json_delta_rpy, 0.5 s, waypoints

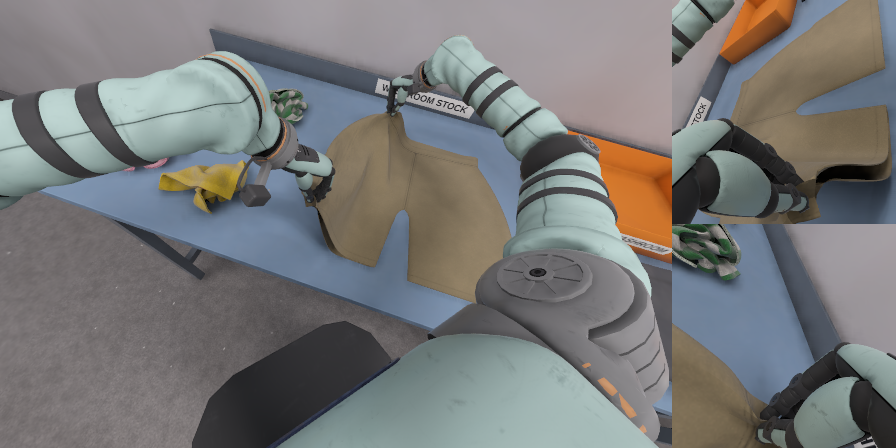R 616 -501 901, 3 4 -100, 100 0 3, 0, tips 13 30 105, 18 41 105, 4 40 105. L 388 -145 956, 2 3 -100, 4 100 3, 0, tips 14 -36 105, 18 -48 106, 4 -46 106. Base. Head -29 49. Camera 170 -40 1275, 41 -31 -86, -47 -88 10

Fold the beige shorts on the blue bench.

{"right": {"position": {"x": -15.7, "y": -14.1, "z": 11.2}, "rotation": {"roll": 3.3, "pitch": -3.4, "yaw": 0.0}, "thumb": {"thumb_x": 5.5, "thumb_y": 40.0, "thumb_z": -24.7}, "index": {"index_x": -2.9, "index_y": -23.3, "index_z": -14.2}, "middle": {"middle_x": 1.4, "middle_y": -14.0, "middle_z": -9.3}}, "left": {"position": {"x": -29.0, "y": -28.4, "z": 26.1}, "rotation": {"roll": 1.7, "pitch": -1.9, "yaw": -2.7}, "thumb": {"thumb_x": 5.3, "thumb_y": -40.2, "thumb_z": -25.9}, "index": {"index_x": -2.5, "index_y": 25.6, "index_z": -15.0}, "middle": {"middle_x": -0.1, "middle_y": 14.6, "middle_z": -8.0}}}
